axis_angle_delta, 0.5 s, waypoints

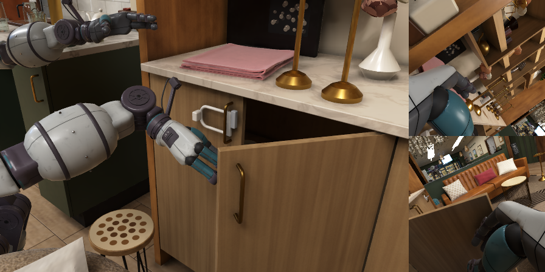R 738 -219 814, 82 -1 -57, 3 -100 6, 26, tips 21 35 153, 30 82 155, 6 81 154. L 501 171 1067, 46 -89 3, -88 -46 -10, 119, tips 21 14 152, 30 -130 154, 6 -130 154. Camera 629 -899 1213, 7 90 -42, 100 -8 0

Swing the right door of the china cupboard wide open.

right position: 2.1 -10.5 -0.1; rotation: -0.54 -0.68 -0.50 2.0; thumb: 0.0 0.0 0.0; index: 0.0 0.0 0.0; middle: 0.0 0.0 0.0
left position: 0.0 -0.1 0.0
